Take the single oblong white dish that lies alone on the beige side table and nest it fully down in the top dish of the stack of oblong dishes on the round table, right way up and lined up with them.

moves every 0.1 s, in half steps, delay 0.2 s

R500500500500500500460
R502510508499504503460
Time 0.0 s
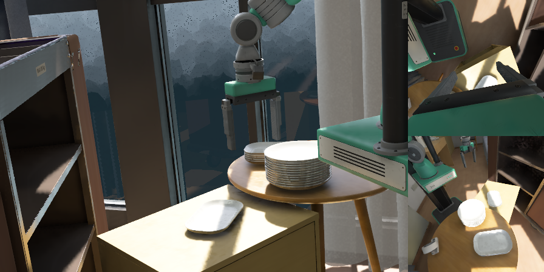C515 R521595572500600500408500460110e599477568

R506526522501508509460
R510548539500514516500
R511564552500520523460
R510572559499526529460
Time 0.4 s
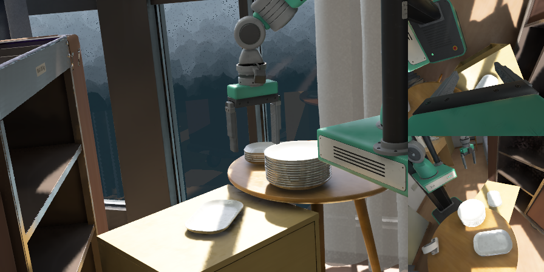C515 R522600576494600500406495465092e600477569

R508570559500528531460
R506568555500528531460
R502566553500528531460
R499564552500526531460
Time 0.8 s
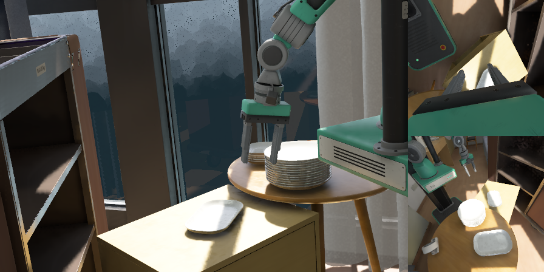C515 R523615587475597502404476483056e600479571

R496564551502526529467
R494566551500528531500
R491566550500528531500
R487566552500528531500
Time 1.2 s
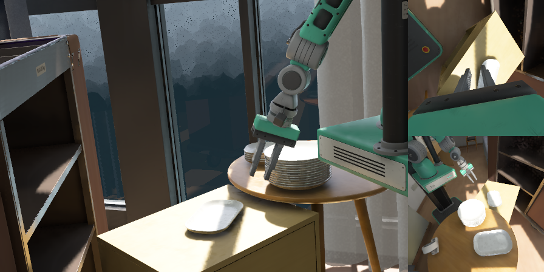C515 R523628598457590508410457500020e593485576

R482568551500528531500
R476572552500528531500
R469576552500528531500
R463574546502524527500
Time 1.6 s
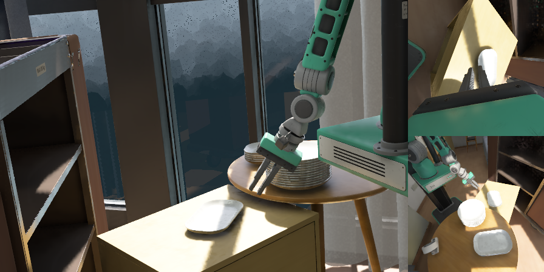C515 R519642608442580517422440517014e581498586

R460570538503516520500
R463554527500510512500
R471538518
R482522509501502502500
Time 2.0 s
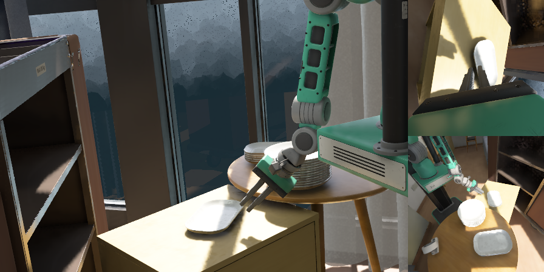C515 R512655616435571526434430526014e571515594

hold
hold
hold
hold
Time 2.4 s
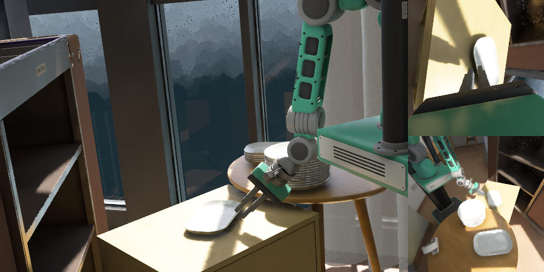C515 R510658617434571526434429526014e569518594

hold
R487496489
R474494476
R459494464500502500500
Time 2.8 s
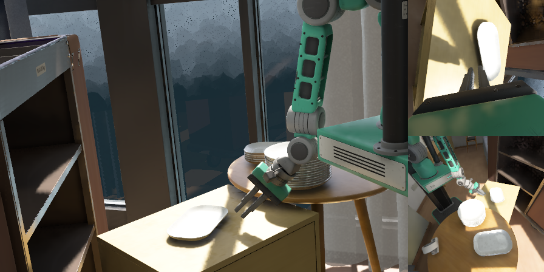C515 R509658617434571526434429526014e568518593

R454496460
R452502468500504500500
R458512481
R463524497
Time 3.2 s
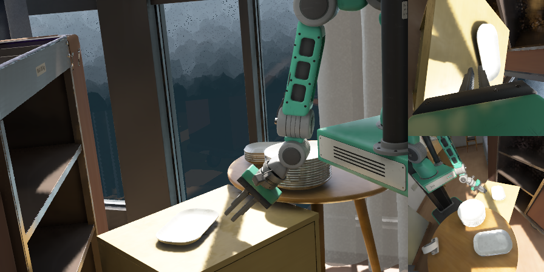C515 R499658609435571527435429528014e563518584

R466530506
R470530512
R474526511
R482520509
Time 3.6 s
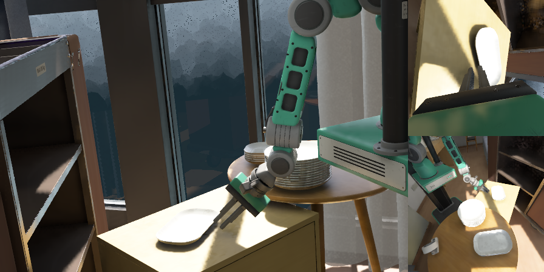C515 R493663610435571528435429528014e559525583

R490514506
R495506503
hold
hold
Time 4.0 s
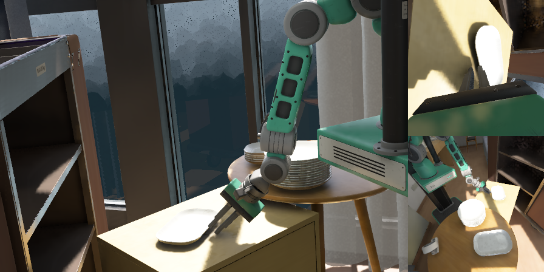C515 R490666611435571528435429528014e557528584

R500500500500500500487
hold
hold
hold
hold
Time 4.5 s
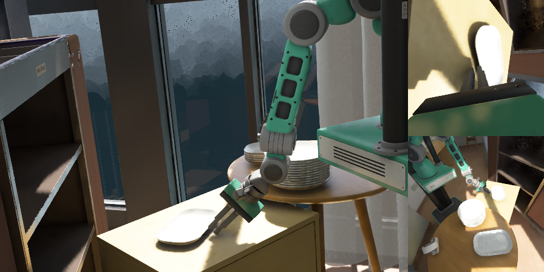C515 R490666611435571528435429528001e557528584

hold
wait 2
R496490486500500500513
R489480471
R484476466501500502500
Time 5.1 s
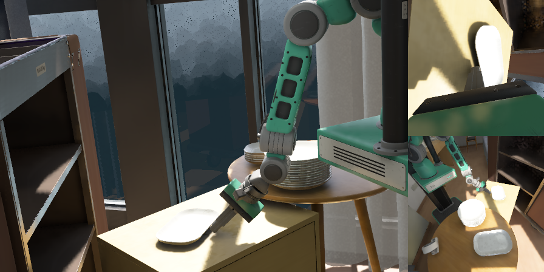C515 R490666611435571528435429528000e557528583

R482482467
R487490480
hold
hold
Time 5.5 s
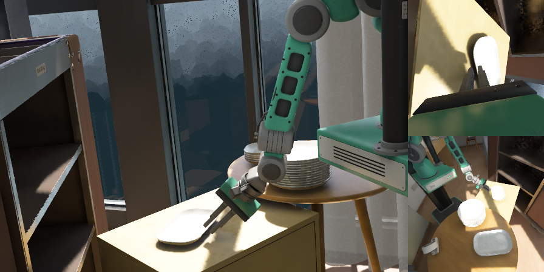C515 R487662604435570528435429527013e557525577

hold
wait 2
R492508502
R487516506499502498500
R484518508
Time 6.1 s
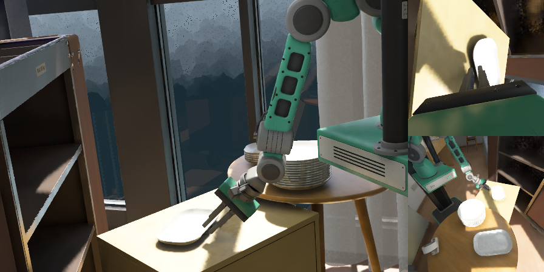C515 R486662605435570528435429527013e557526577

R485514507
R489512505
R492508502
R497504502
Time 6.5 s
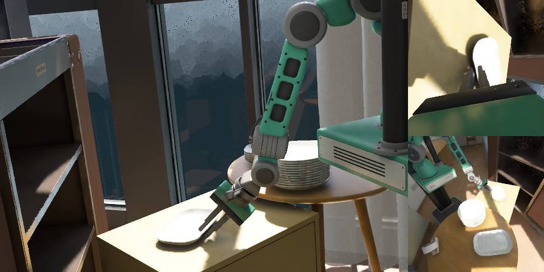C515 R483666606435571528435430528013e555529578

hold
hold
R500500500500500500487
hold
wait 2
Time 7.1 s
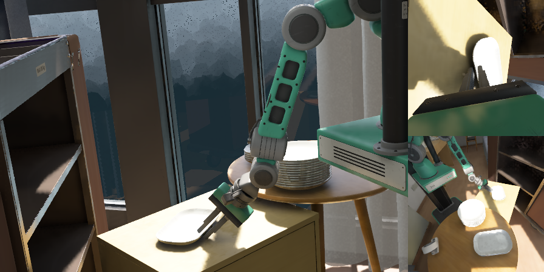C515 R483666606435571528435429528013e555530578

hold
hold
hold
hold
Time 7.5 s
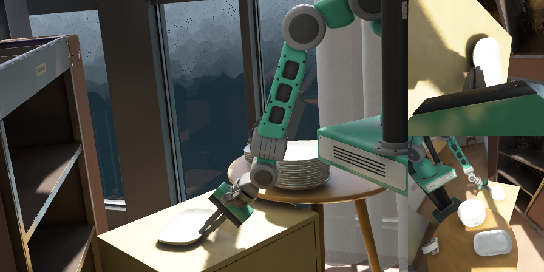C515 R483666606435571528435429528003e555530578

R500488500
R501476502
R500458507500504500500
R497444514501506502500
R495444515501506502500
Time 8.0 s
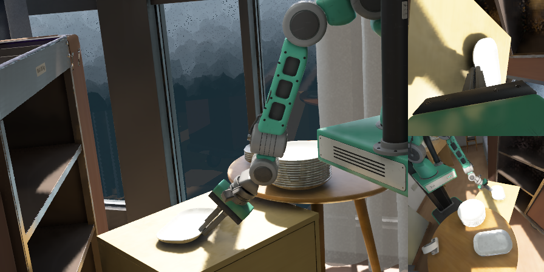C515 R483662607436572528435430529003e556526578

R497458514501506502500
R497476511
hold
hold
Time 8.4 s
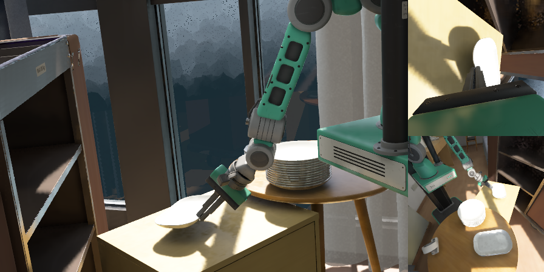C515 R482654609437571531436430532003e559519578

hold
R502484518501506502500
R503468543503514501500
R500456573503522501500
R499458594501528502500
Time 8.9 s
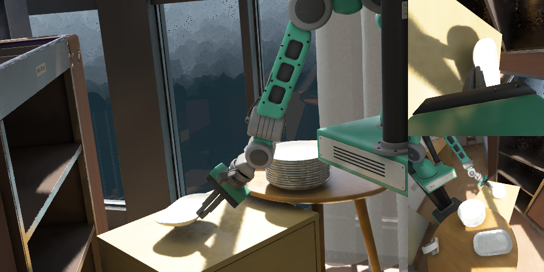C515 R483652612438571532437430534003e560517579

R499458609501532502500
R502464611503536501500
R507466611503538501500
R512470608503538501500
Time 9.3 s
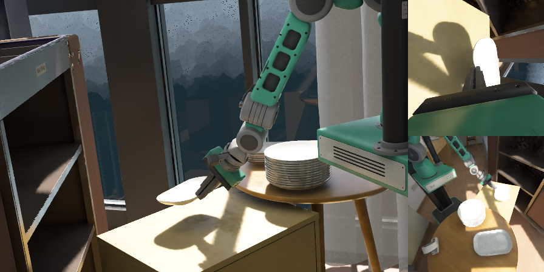C515 R483644631446571544445430546003e561514583

R518472606503538501500
R523476603503538501500
R528478603503538501500
R535480598503538501500
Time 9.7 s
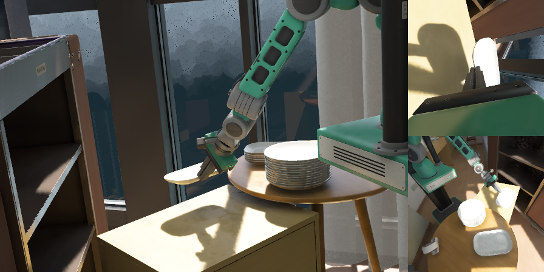C515 R486638653460571557460430559003e560515588

R541482594503538501500
R545484592503538501500
R553486590503538501500
R557486589503538501500
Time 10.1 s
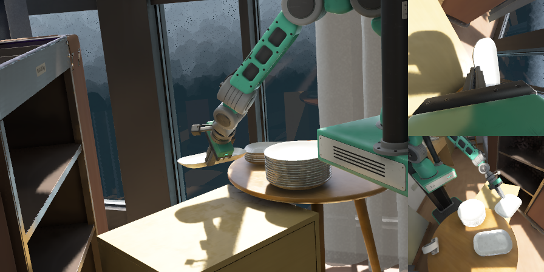C515 R493635673477571566477430568003e559518594

R565488587502538499500
R572490587502538499500
R576494582503536501500
R584498580503536501500
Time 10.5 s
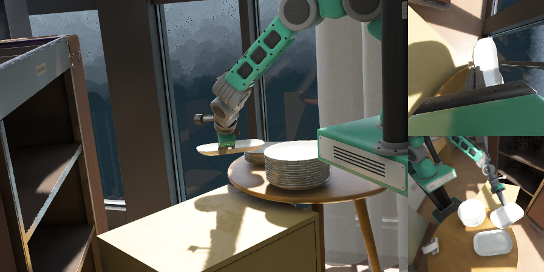C515 R505633691496572570496430572003e558522601

R588502575502534499500
R590506567502532499500
R582510553503524498500
R570516542502516499500
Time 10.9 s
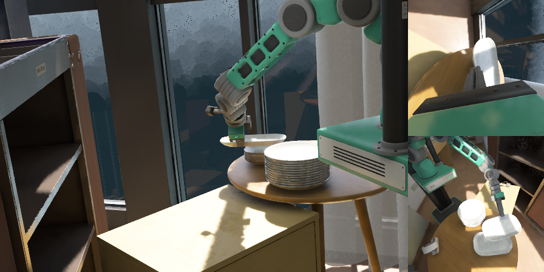C515 R523633707513572568514430570003e560527610

R547520527
R528520516502502499500
R512512504
hold
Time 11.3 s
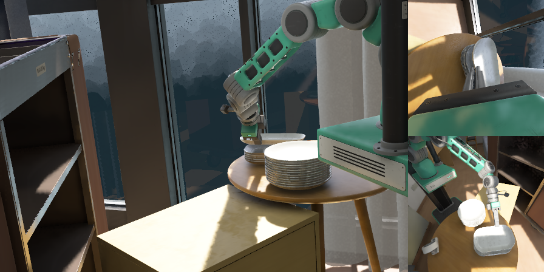C515 R536637714520572567521430568003e563530614

R500498500
hold
hold
R501510502502500496500
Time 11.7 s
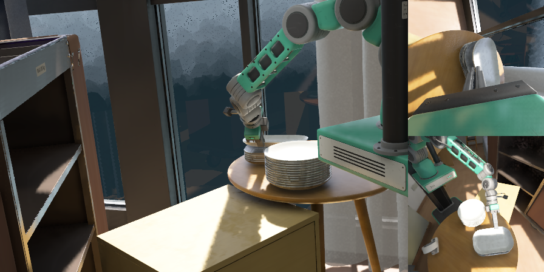C515 R536638715520571567521430568003e563531614

R505522504504502495500
R504528502
R503520501
R500512500
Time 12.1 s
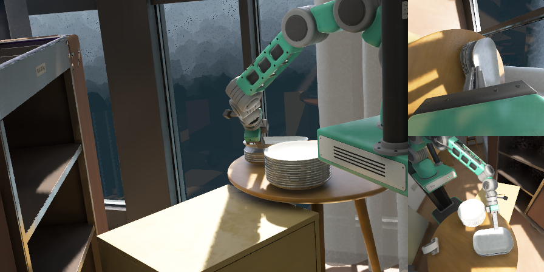C515 R537641715522571568520429568003e562535615

R500508500
hold
hold
hold
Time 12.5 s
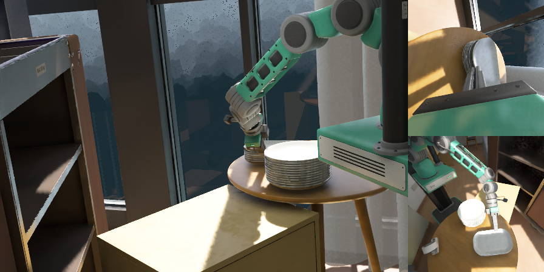C515 R537644715522570568520429567003e561537615

R502500499498500501512
hold
hold
hold
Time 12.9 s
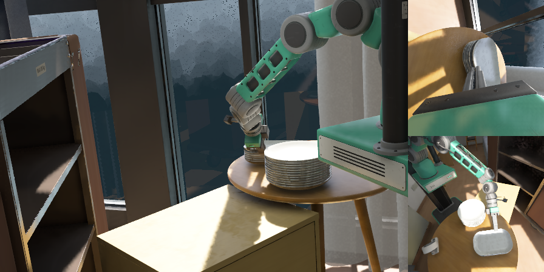C515 R537644715521571568521429567003e562536615

R500500500
hold
R498496497
R496486490
R496472482500500500540
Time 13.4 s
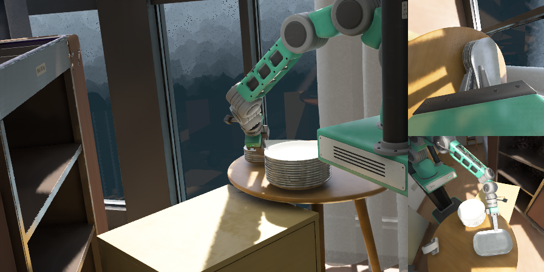C515 R537644715521571568521429567015e562536615

R493458474500500500540
R489446467500500500540
R487436463500500500540
R490430464499500498540
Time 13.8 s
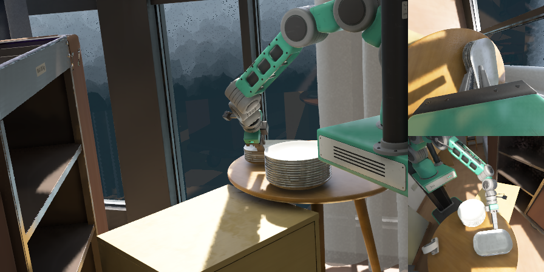C515 R535636710521570568521429567025e562529611

R490426464499500498540
R492436467499500498540
R492450475500500500540
R495468484500502500540
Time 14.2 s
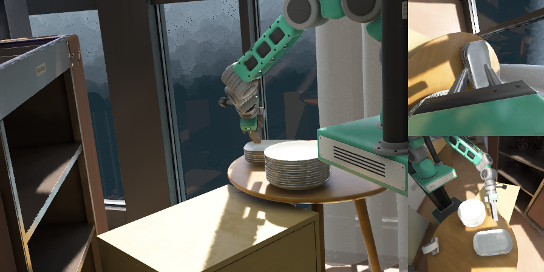C515 R533623704521570568520429567057e564517605

R499484494500502500540
hold
hold
hold
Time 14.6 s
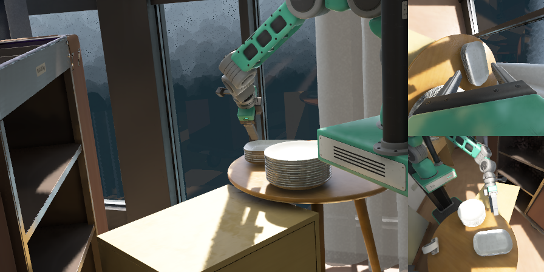C515 R532618701521570568521429567093e564514603

hold
hold
hold
hold
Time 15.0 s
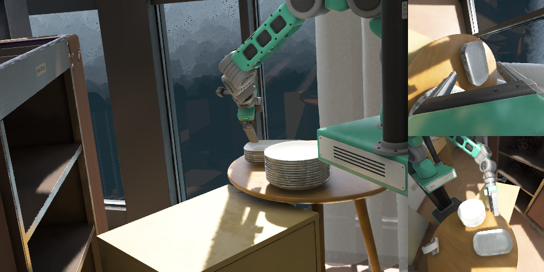C515 R532618701521570568521429567110e564514604

hold
hold
hold
hold
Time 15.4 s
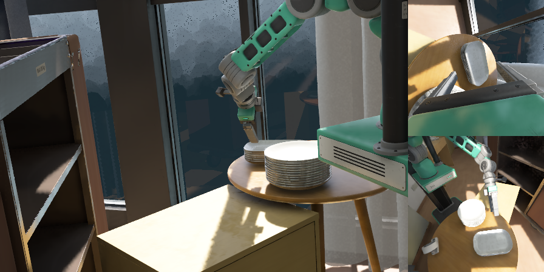C515 R532618701521570568521429567110e564514604

hold
hold
hold
hold
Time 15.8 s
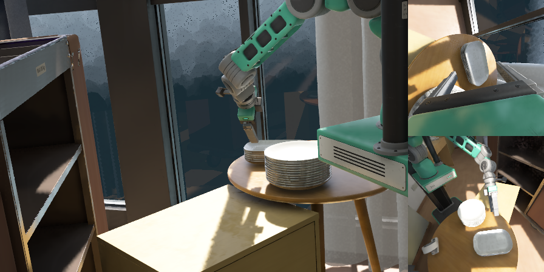C515 R532618701521570568521429567110e564514604

done
